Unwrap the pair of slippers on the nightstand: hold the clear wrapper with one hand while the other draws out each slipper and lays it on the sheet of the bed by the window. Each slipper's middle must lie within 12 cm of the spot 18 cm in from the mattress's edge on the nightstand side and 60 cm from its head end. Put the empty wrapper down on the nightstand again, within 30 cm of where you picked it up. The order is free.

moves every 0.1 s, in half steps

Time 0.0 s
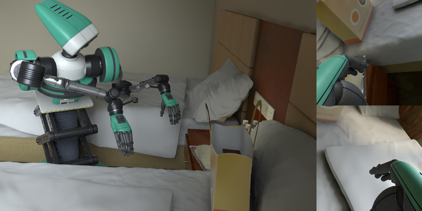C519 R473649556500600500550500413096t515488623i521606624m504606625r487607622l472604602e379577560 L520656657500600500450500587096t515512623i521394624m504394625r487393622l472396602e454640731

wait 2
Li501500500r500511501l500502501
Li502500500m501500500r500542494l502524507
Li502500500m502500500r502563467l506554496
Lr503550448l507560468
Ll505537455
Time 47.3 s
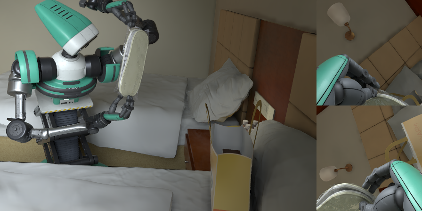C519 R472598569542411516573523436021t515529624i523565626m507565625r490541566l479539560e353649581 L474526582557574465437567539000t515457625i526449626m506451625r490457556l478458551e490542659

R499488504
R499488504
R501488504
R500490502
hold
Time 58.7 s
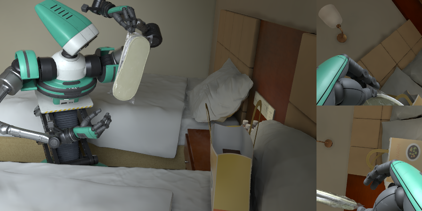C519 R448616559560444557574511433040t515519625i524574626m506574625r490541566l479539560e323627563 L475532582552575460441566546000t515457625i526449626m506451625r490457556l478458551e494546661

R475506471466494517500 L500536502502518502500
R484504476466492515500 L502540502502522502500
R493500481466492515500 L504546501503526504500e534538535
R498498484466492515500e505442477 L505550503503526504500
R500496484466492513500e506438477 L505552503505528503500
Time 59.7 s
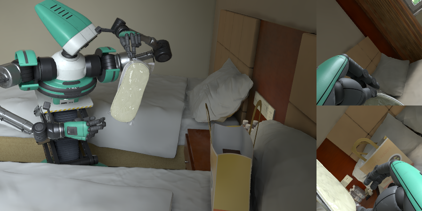C519 R445618550557505582582493443040t515519625i524574626m506574625r490541566l479539560e323596553 L475559582526580446467560573000t515457625i525450626m506451625r490457556l478458551e509568681

R500496486466492513500e517440493 L504554499504528501500
R500496486466492515500e519442495 L502554500504530501500
R500494488466492515500e518438499 L500554502504530501500
R500498488466492515500e520440501 L502556502502528502500
R502496486466492515500e521442505 L502554500502528502500
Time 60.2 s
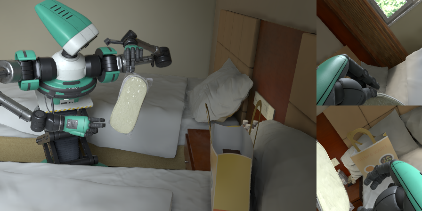C519 R445619546549536579587488452040t515519625i524574626m506574625r490541566l479539560e328581552 L475573582511582444486557581000t515457625i525450626m506451625r490457556l478458551e510579694

R502498488468492513500e527440506 L500556498504530501500
R506494489467492511500e530442508 L500554498504530501500
R511494494467490507500e533450505 L500556500504528501500
R518494497466486503500e537462506 L500556500502528500500
R524492500467482499500e539474504 L498556498502530500500
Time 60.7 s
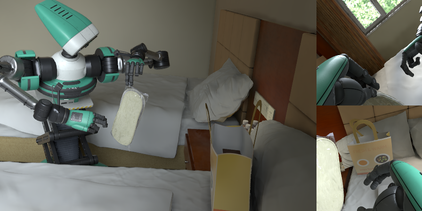C519 R447619544539562568592481465040t515519625i524574626m506574625r490541566l479539560e336568554 L474588581496584445507555583000t515457625i525450626m506451625r490457556l478458551e508585703

R529492504469480497500e545480503 L497556496504530499500
R531490505471480494500e543484503 L498554498504528499500
R531492507471480494500e543488503 L498556498504528499500
R531492505469480493500e541490504 L500554498502528500500
R533490505469480493500e540486508 L497552496502528500500
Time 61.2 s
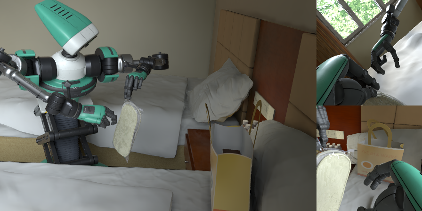C519 R455617544531577555595469490040t515519625i524574626m506574625r490541566l479539560e347564555 L473603581483585450528552580000t515457625i525450626m506451625r490457556l478458551e508588704

R531490505471480494500e540486510 L498548498502526500500
R531490507471480494500e544484511 L498544498502524500500
R531490507469480493500e540488510 L496538499502522500500
R531492507469480493500e538488512 L496534499502520498500
R529494506471480494500e541488514 L498532498502518498500
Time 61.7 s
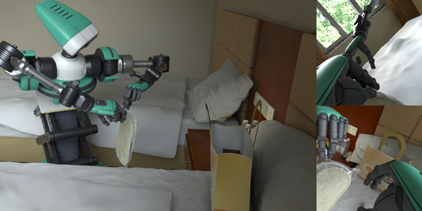C519 R463616545527588539593465514040t515519625i524574626m506574625r490541566l479539560e358560558 L472613580475586456543551575000t515457625i525450625m506451625r490457556l478458551e509590701

R531490505471480494500e539488516 L498530498502516500500
R530492508471480494500e537492515 L498524500500514500500
R530496508471480494500e535494515 L498514500
R527488504472482492500e531486517
R521496505477486495500
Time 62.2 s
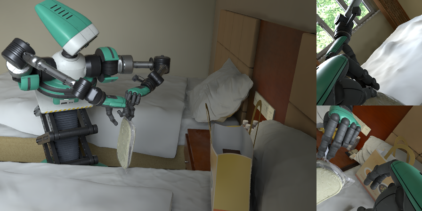C519 R471614546527594520586467539040t515519625i524574626m506574625r490541566l479539560e367557562 L472618580471586458549550571000t515456625i525450625m506451625r490457556l478458551e510591698

R515496504483490497500
hold
hold
hold
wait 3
R503500504
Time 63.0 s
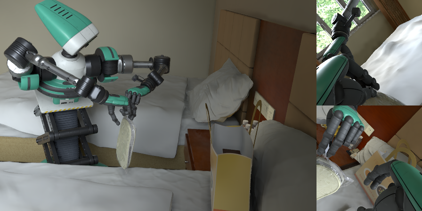C519 R473614546527595514584469545040t515519625i524574626m506574625r490541566l479539560e369557563 L472618580471586458549550571000t515456625i525450625m506451625r490457556l478458551e510591699

R512502514
R524506527
R536508539
R542510546
R539514544
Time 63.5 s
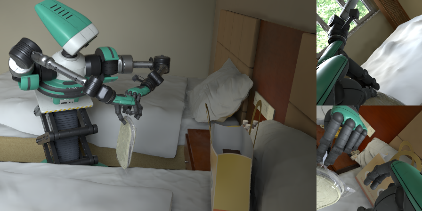C519 R480615553527595515584469545040t515519625i524574626m506574625r490541566l479539560e374557565 L472618580471586458549550571000t515456625i525450625m506451625r490457556l478458551e510591699

R534520539
R522528527
R510536515
R503542508
R501542506
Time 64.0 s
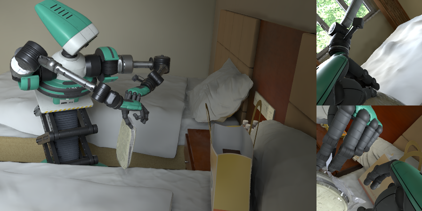C519 R485624559527595515584469545040t515519625i524574626m506574625r490541566l479539560e378561566 L472618580471586458549550571000t515456625i525450625m506451625r490457556l478458551e510591698

R499538504
R498532502
R498518502
hold
R500498500
hold
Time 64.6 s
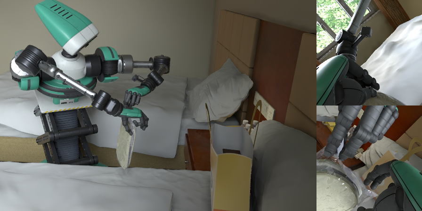C519 R485631560527595515584469545040t515519625i524574626m506574625r490541566l479539560e379564565 L472618580471586458549550571000t515456625i525450625m506451625r490457556l478458551e510591699

Rt500505500i500496500m500498500
R498498500t500507500i500494500m500495500
R496496501t500507500i500494500
R494496501t500506500i500494500m500495500
R494496499t500505500i500494500m500495500
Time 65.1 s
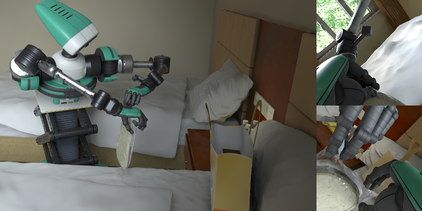C519 R484630560527595514584469545025t515527625i524566626m506568625r490541566l479539560e378564564 L472618580471586458549550571000t515456625i525450625m506451625r490457556l478458551e510591699

R496496499t500505500i500494500
R496494499t500505500i500494500m500495500
R496496501t500505500i500494500m500495500
R494496501t500505500i500494500m500495500
R496498501t500505500i500494500m500495500
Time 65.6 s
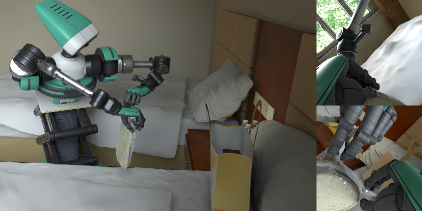C519 R483629560527595514584469545009t515535625i524557626m506561625r490541566l479539560e377563564 L472618580471586458549550571000t515456625i525450625m506451625r490457556l478458551e510591699

Rt500506499i500493499m500495500
Rt500506499i499493499m500495500
Rt500505500i499494499m500495500
Rt500504500i500495499m500495500
Rt500505500i500495499m500495500
